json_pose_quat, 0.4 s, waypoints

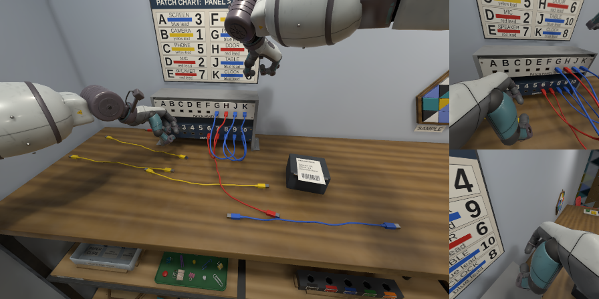R 978 -195 306, 53 9 -84, 17 -98 0, 14, tips 24 34 133, 26 83 135, 9 54 93. L 863 123 120, -5 -55 -83, -99 11 -1, 14, tips 24 -34 133, 26 -82 135, 8 -54 93. Base. Head -5 34. Camera 264 -8 459, 83 -7 -56, -9 -100 0
{"right": {"position": [0.978, -0.195, 0.306], "rotation": [0.023, -0.956, -0.085, -0.281], "gripper": 0.014, "thumb": [0.024, 0.034, 0.133], "index": [0.026, 0.083, 0.135], "middle": [0.009, 0.054, 0.093]}, "left": {"position": [0.863, 0.123, 0.120], "rotation": [0.213, 0.636, -0.715, 0.198], "gripper": 0.014, "thumb": [0.024, -0.034, 0.133], "index": [0.026, -0.082, 0.135], "middle": [0.008, -0.054, 0.093]}, "base": [0.000, 0.000, 0.000], "head": [-0.086, 0.592]}

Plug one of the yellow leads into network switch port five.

{"right": {"position": [0.977, -0.195, 0.307], "thumb": [0.024, 0.033, 0.133], "index": [0.025, 0.083, 0.135]}, "left": {"position": [0.887, 0.121, 0.030], "rotation": [0.215, 0.636, -0.713, 0.200], "thumb": [0.025, -0.033, 0.133], "index": [0.026, -0.083, 0.135], "middle": [0.008, -0.054, 0.092]}, "head": [-0.085, 0.592]}
